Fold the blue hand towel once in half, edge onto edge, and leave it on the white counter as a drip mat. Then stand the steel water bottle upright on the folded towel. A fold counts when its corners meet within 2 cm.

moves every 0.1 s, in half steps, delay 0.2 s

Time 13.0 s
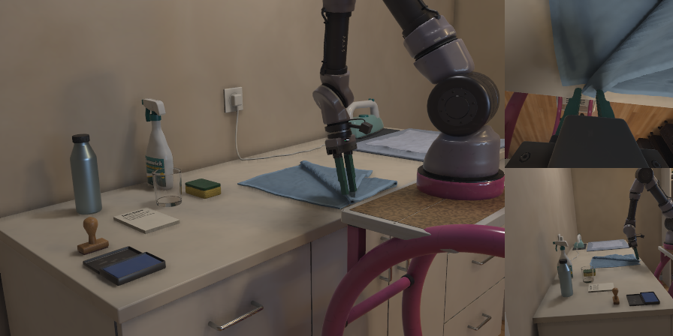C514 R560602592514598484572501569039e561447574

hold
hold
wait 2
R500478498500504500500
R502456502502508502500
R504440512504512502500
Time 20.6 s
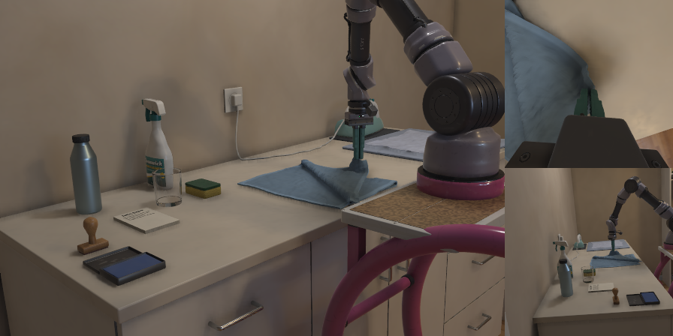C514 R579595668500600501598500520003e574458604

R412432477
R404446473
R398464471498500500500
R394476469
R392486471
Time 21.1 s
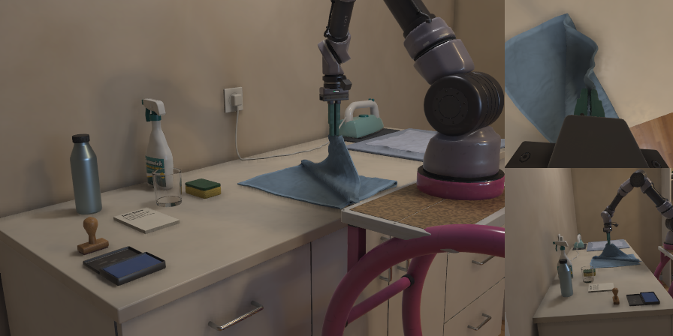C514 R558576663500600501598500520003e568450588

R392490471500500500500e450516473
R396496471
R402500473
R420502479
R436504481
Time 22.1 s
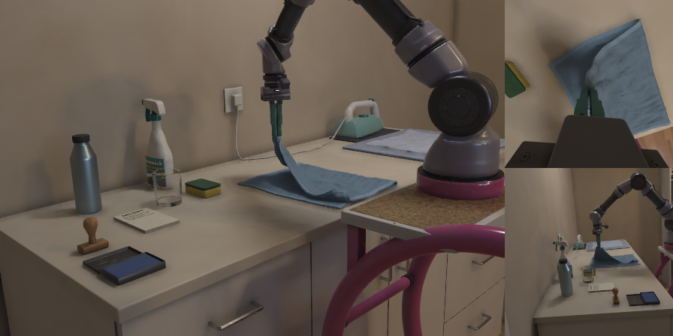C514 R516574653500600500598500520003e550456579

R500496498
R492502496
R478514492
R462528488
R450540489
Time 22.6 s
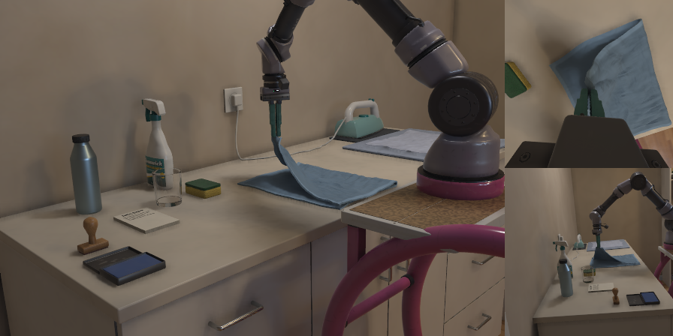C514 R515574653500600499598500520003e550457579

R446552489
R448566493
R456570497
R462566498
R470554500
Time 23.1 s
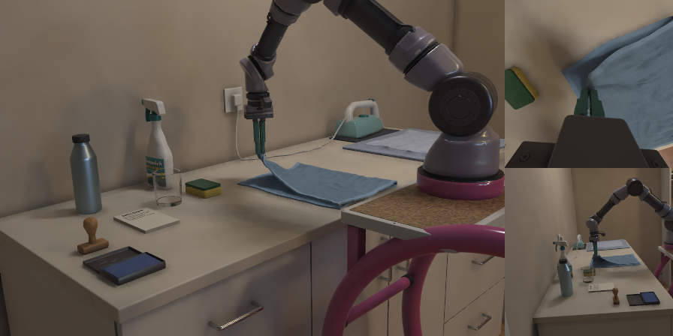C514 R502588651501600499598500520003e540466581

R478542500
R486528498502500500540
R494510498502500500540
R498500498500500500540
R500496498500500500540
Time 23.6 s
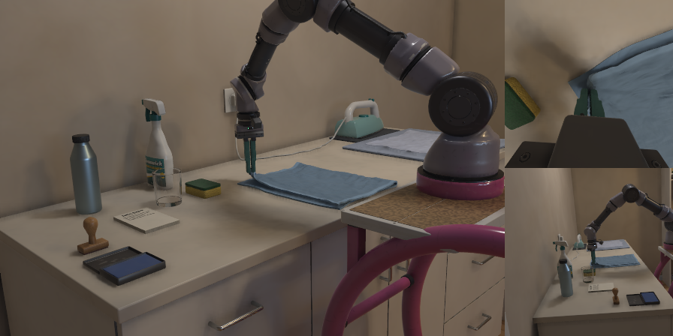C514 R495601651501600500598499520003e533476585

R502498498500500500533
R502496498
R502490498
R500474498
R502456498
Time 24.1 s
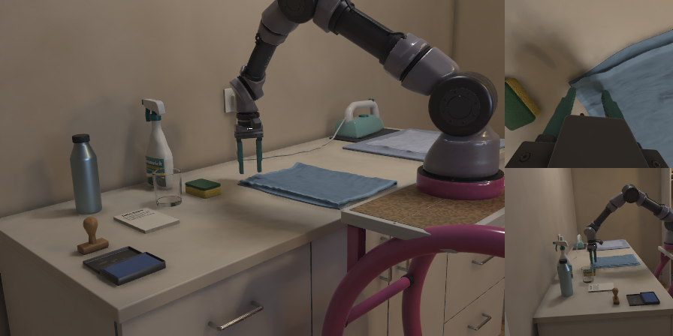C514 R495601651501600500598499520044e533476585

R500442498
R500438498
R502442498
R502456498
R500476498
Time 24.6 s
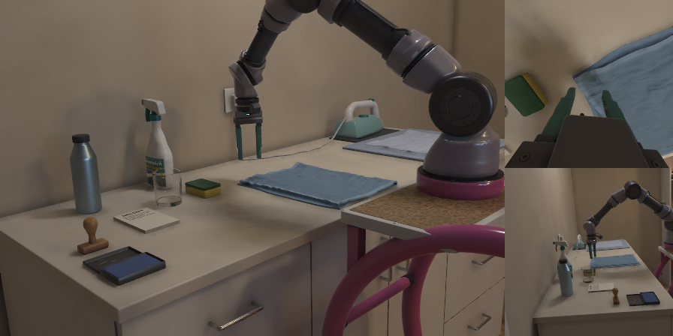C514 R495588651501600500598500520045e536471582

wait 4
R502498498
hold
hold
R502496498
hold
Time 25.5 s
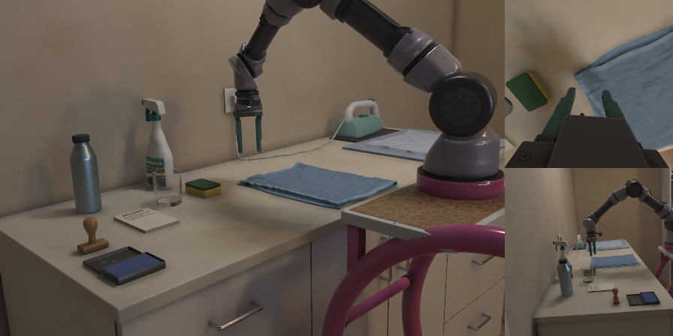C514 R495584651501600500598499520045e538468581

R502498498
R500498496502498502535
R486494488504494504500
R470488478506490506500
R452484467508484508500e494488468
R438480461512478510500
R425478451514474514500
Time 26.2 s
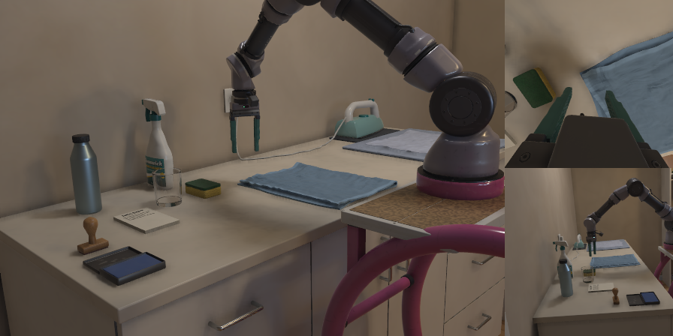C514 R491583648497600503597502525072e538467579

R417478447516472516500
R413476445516470516500
R413474443516470516500
R413474443516470516500
R413474443516470516500
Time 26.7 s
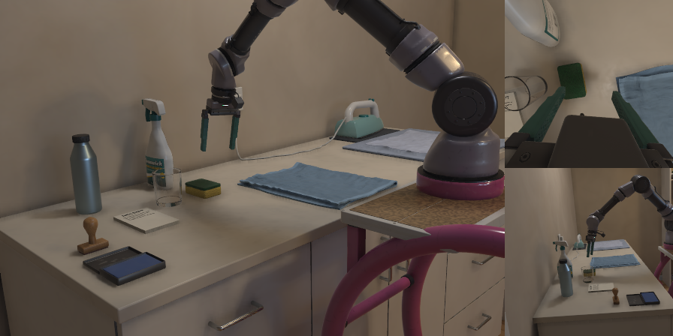C514 R470578636483598514587508549080e537463569

R413474445516470516500
R413474443518470516500
R413474443518470516500
R413474441516470516500
R413474443516470516500
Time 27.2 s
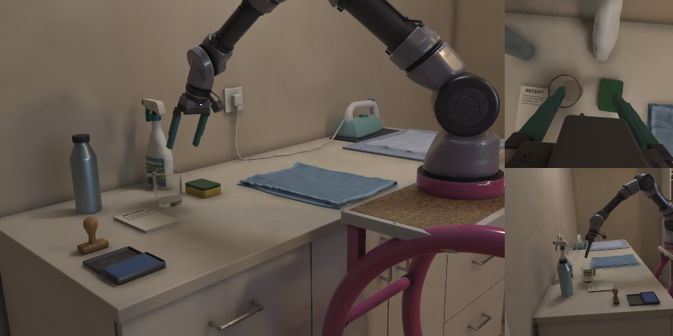C514 R446572621465591521568510572080e536461561

R415474441516470516500
R415474441516470516500
R415472443516470516500
R421474447514472516500
R431478453512476514500
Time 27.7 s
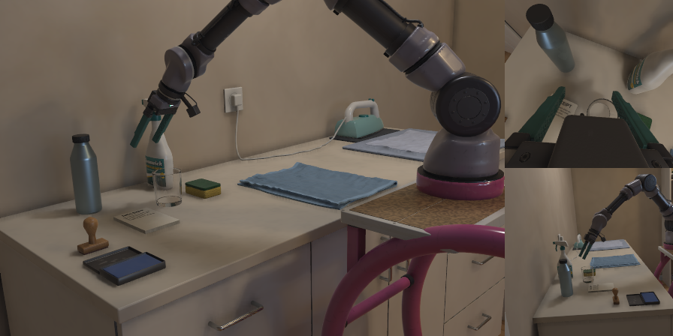C514 R423566606447582522545505589080e533463557

R448482463510480512500
R462486468508486508500
R480490484504492504500
R494494492
hold
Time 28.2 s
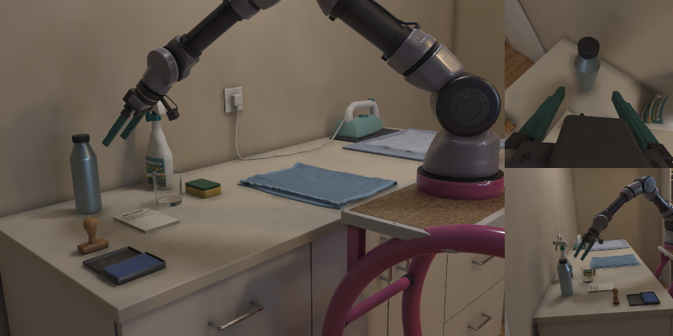C514 R408561596436574519528500596080e530467557

R502496498500500502500
hold
hold
hold
hold
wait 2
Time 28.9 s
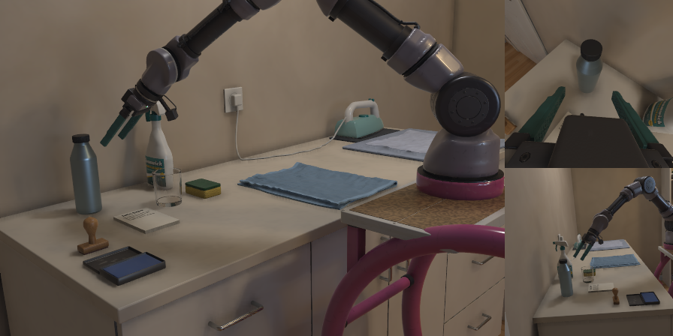C514 R407561596435574518527500596080e529467557

R502496500
hold
R502498500
hold
R496504500
R480514504
R464528506500500502500
R450542511
R444550513502500504500
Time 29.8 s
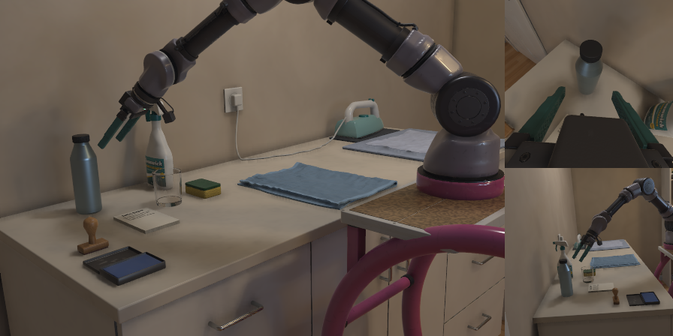C514 R404564596435574518527500596080e528469558

R442554515502500504500
R444554513500500504500
R448552515500502504500
R456544513
R464532508502500504500
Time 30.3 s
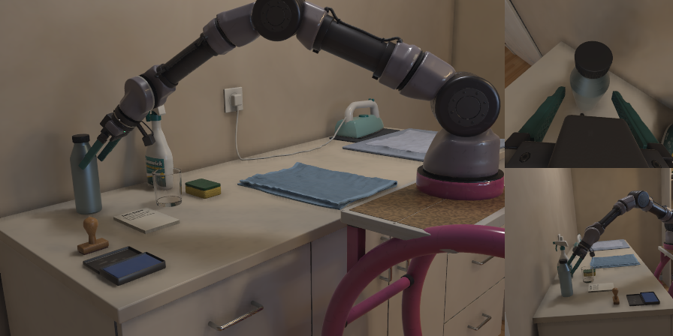C514 R389578600434572519527500596080e516487561

R478520506
R492508502
hold
hold
R502496498500500500460
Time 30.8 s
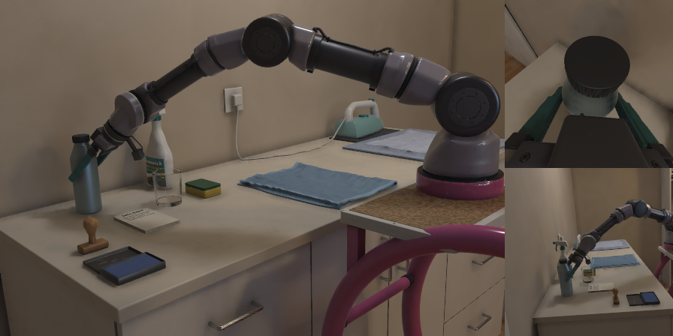C514 R382585602432571520527500596080e510501562

R502496498500500500460
R502496498500500500460
hold
R502496500500500500490
R502496500500500500490
R502496500500500500490
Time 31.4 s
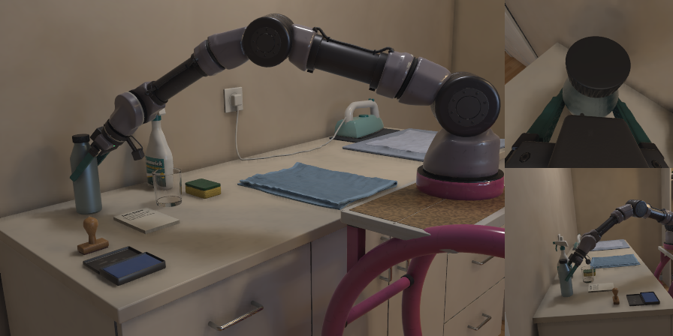C514 R382585602432571520527500596067e510501562

hold
hold
hold
hold
R502484500
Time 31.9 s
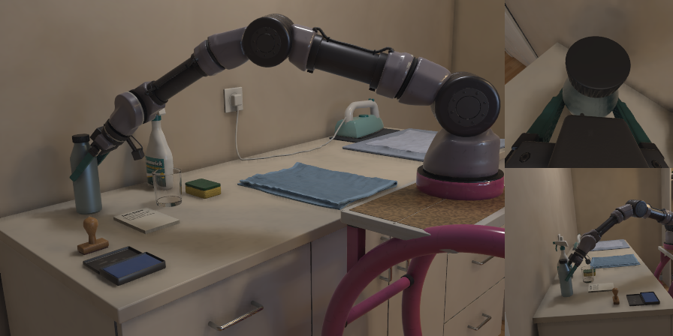C514 R382585602432571519527500596067e510501562

R502470500
R502450498500500502500
R502440496
R502438498
R502446500
R504466500
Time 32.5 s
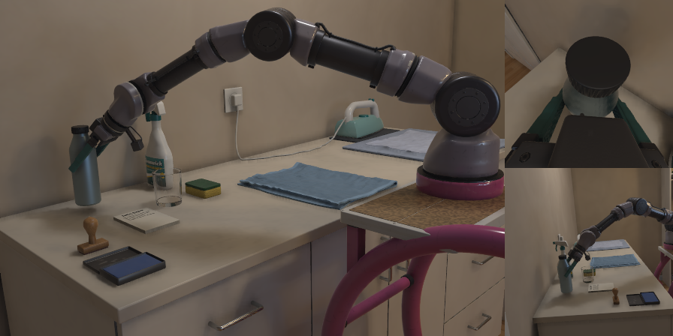C514 R382578602432571519528500596067e512497562

hold
hold
hold
R520490488
R540490478500498500500
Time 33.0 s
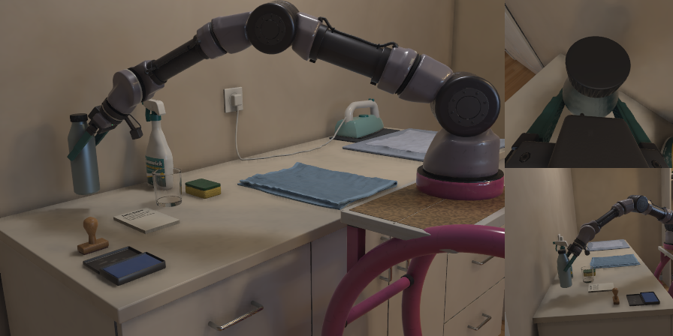C514 R383571602432571519527500596067e513494561

R560488463
R573492457500498500500
R585492449500498500500
R593494445500498500500
R595494445500496500500
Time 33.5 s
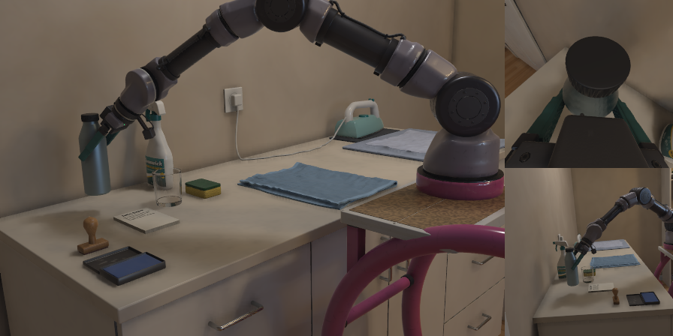C514 R393570596432571519526500596067e520481558

R599492447
R604492459500496498500
R606492469
R610494489500496500500
R610494501
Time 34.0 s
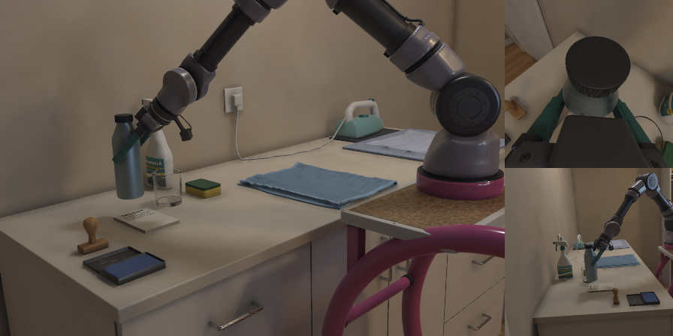C514 R418570582431571517524500597067e534461555

R610494515500496500500e571460553
R606494521
R604494533500498500500
R602492537500496500500
R603492545
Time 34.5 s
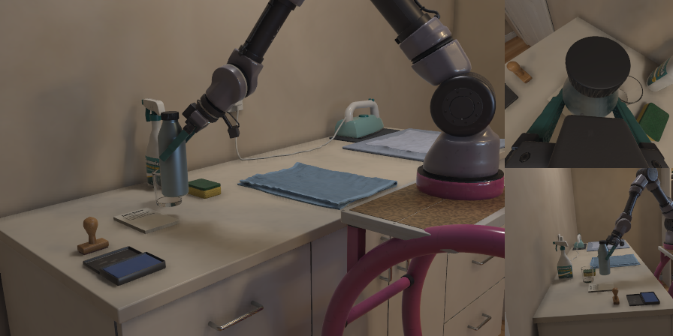C514 R447569583431571515521500598067e552449564

R601494549500498500500
R597494553500498500500
R595494555500498500500
R593494557500498500500
R591494559500498500500
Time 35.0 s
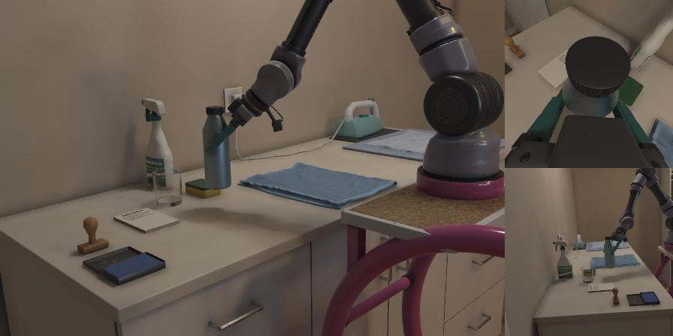C514 R474569595430571513519500598067e572443577

R591494561500498500500
R591494563500498500500
R589494561500496500500
R589494561e615518553
R591494561500498500500
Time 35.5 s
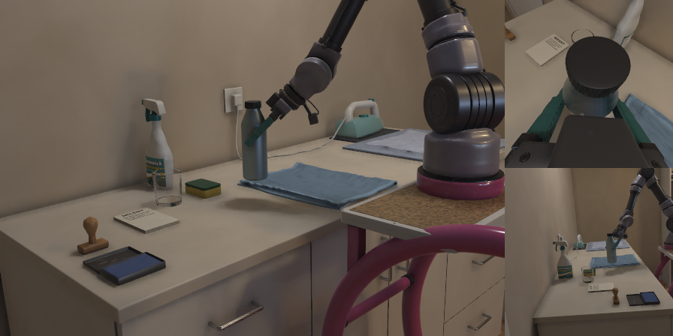C514 R498568611430571512517500599067e594442589

R591494561500498500500
R591494561
R591494561500498502500
R589500561
R585512559502498502500
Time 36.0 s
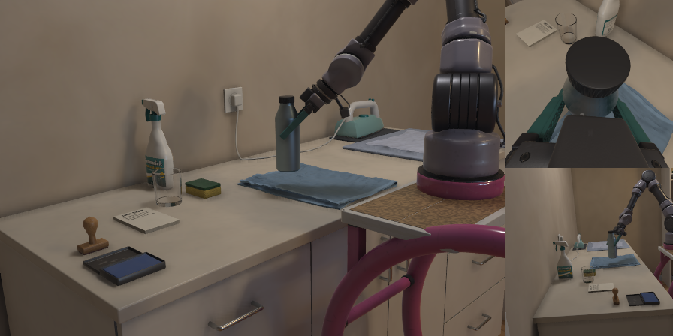C514 R521568627431571510514500599067e629451602

R563534541
R538550524500498500500
R518552512
R508542504500500500500
R502528496
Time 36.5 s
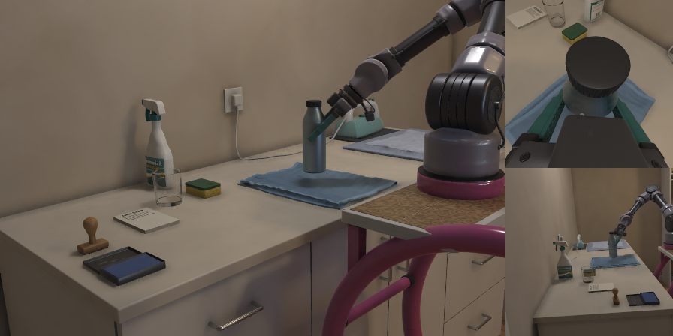C514 R540575640430571509512500599067e663477612

R500516494
R500508496
R502504498
hold
hold
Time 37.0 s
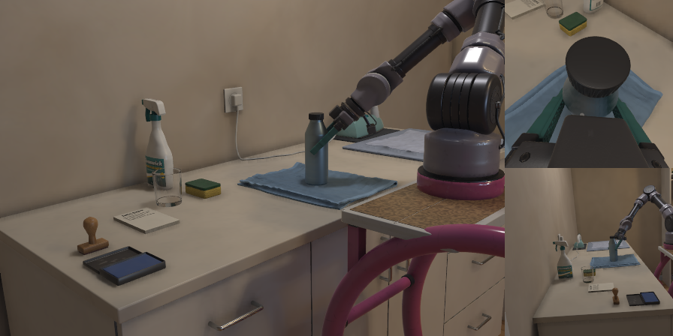C514 R541583641430571508512500599067e658477615

R500498498
hold
R500496498500500500500
hold
hold
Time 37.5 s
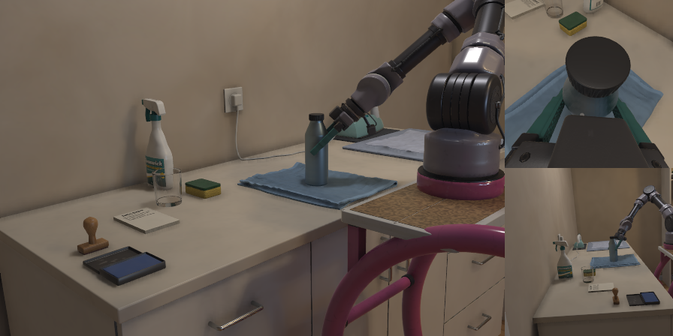C514 R541583641430571508512500599067e658477616

R500496496
R500498496502500500512
hold
hold
hold
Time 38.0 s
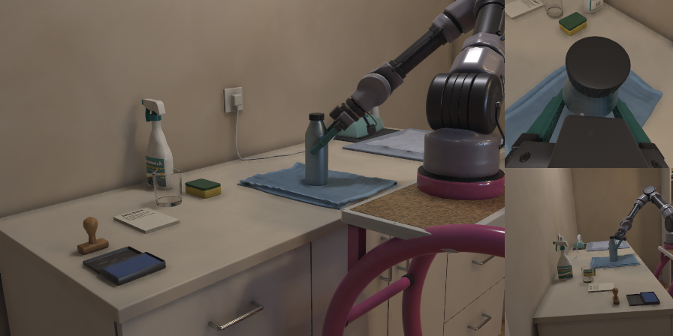C514 R541583641429570508512500599067e659477615

hold
R510488496
R522478496
R538464494
R546452491
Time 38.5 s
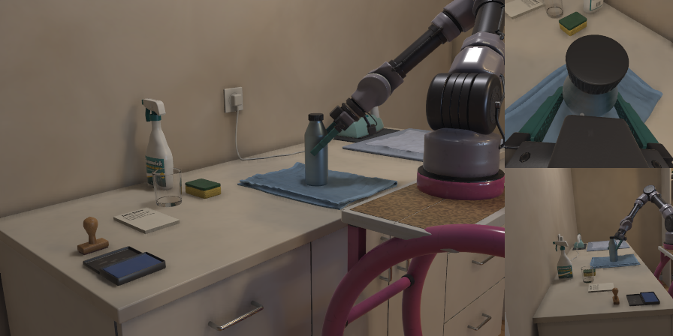C514 R542582641430570509512500599079e660477615

R552442489
R552440489
R550434491
R544430493
R534428494
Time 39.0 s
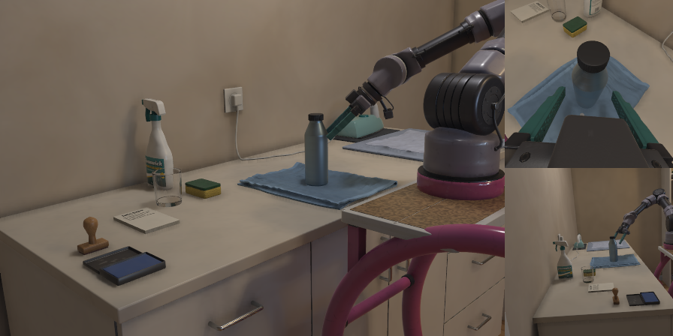C514 R554570639430571509512500599079e682486603

R526430494
R518440494
R512454496
R506472496e508506492
Re504506500
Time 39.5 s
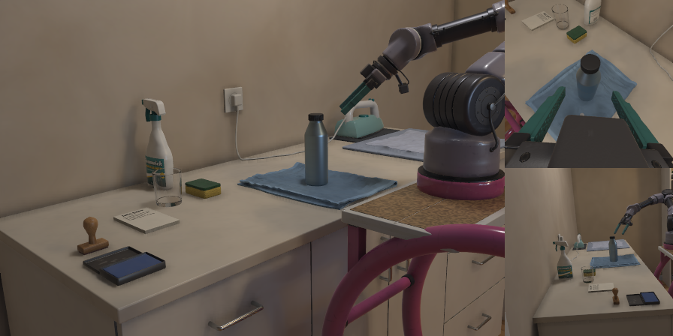C514 R563553638430571509512500599079e693487590

hold
R498498498
hold
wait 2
R496498496
hold
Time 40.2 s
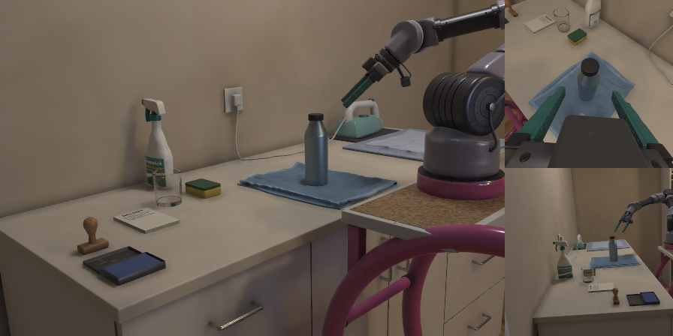C514 R564549638430570509512500599079e694488589

hold
hold
hold
hold
hold
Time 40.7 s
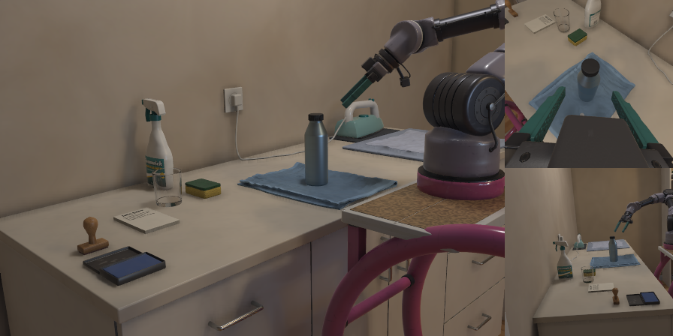C514 R563549638429570509512500599079e693487589

hold
hold
hold
hold
hold
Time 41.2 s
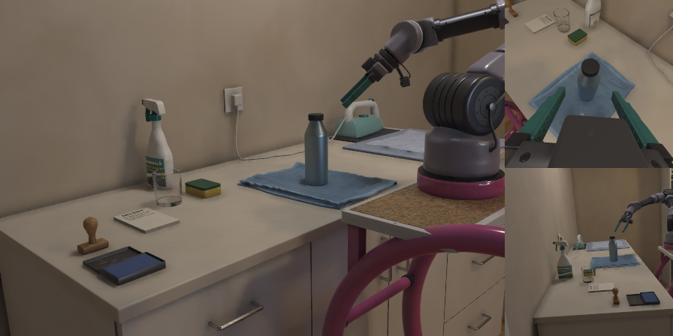C514 R563549638430570509512500599079e693487589

done
